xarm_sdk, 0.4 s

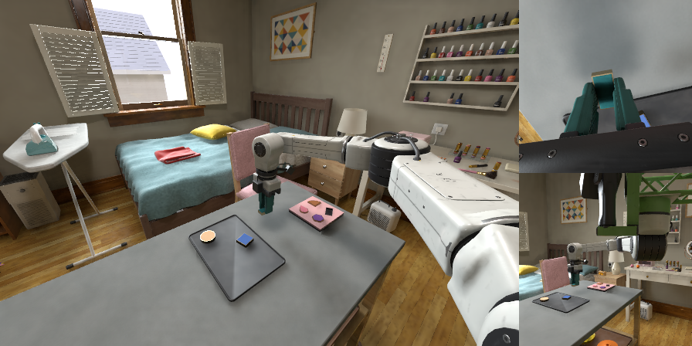R 759 -399 70, 0 1 -100, -90 44 0, 23. Base. Camera 488 115 488, 45 -78 -44, -87 -50 0
arm.set_servo_cartesian([758.6, -398.7, 69.9, 180.0, 0.4, -116.3])
arm.set_gripper_position(208)
base.move(0.0, 0.0, 0.0)

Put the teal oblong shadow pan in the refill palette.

arm.set_servo_cartesian([689.3, -459.2, 71.4, 179.8, 0.0, -103.7])
arm.set_gripper_position(164)
base.move(0.0, -0.1, 0.0)
